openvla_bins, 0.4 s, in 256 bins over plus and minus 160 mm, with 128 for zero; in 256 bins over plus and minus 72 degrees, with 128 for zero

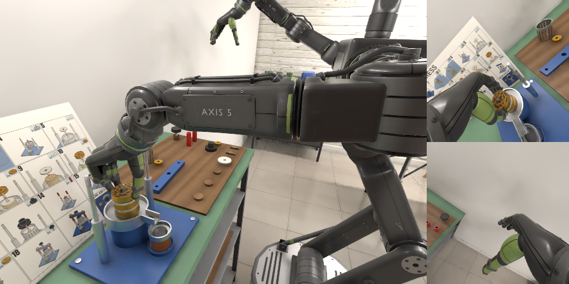R 50 -444 999, -4 91 41, -93 -18 32, 96, tips 15 -12 123, 21 106 124, 4 106 125, -13 107 122, -28 104 102. L -184 95 462, -6 91 40, 90 23 -38, 43, tips 14 -16 124, 24 -73 126, 6 -74 125, -10 -43 56, -22 -42 51. Base. Camera 416, 4 -91 -41

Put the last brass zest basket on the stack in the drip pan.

128 128 128 128 128 128 255 128 128 128 128 128 128 128 128 128 128 128 128 128 128 128 129 129 128 128 128 128 74 129 130 129 128 127 129 128 128 128 128 128 128 128 128 128 128 128 128
